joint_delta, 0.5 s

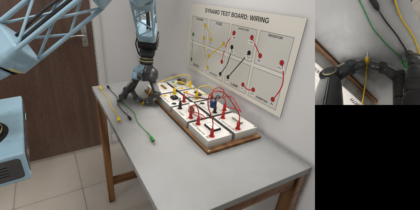R joints 11 51 50 101 137 -60 101, 642 251 16, -15 -6 -99, -71 70 6, 4, tips 0 -16 159, 30 104 172, 0 11 160, -30 104 172. Torso joints 478. Camera 241 -652 503, 42 79 -46, 89 -46 0

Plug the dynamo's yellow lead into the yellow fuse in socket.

R508483513499515483492496t500511493i500492504m500485490r500492504
